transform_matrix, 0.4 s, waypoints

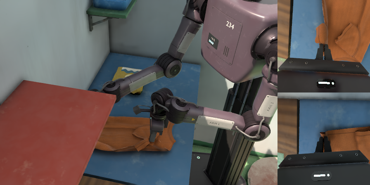R 642 -138 48, 35 8 -93, -39 -89 -22, 3. L 387 7 100, 14 0 -99, -43 -90 -6, 4. Base. Camera 774 693 987, -33 -70 -64, -91 41 2
right matrix: 0.852 -0.392 0.347 0.642 -0.444 -0.892 0.082 -0.138 0.277 -0.224 -0.934 0.048; gripper: 0.003
left matrix: 0.893 -0.428 0.141 0.387 -0.433 -0.902 -0.001 0.007 0.127 -0.060 -0.990 0.100; gripper: 0.004
base: 0.000 0.000 0.000

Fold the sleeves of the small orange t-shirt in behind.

right matrix: 0.841 -0.381 0.385 0.638 -0.468 -0.869 0.163 -0.147 0.272 -0.317 -0.909 0.052; gripper: 0.002
left matrix: 0.881 -0.432 0.195 0.374 -0.441 -0.898 0.001 -0.021 0.175 -0.087 -0.981 0.105; gripper: 0.002
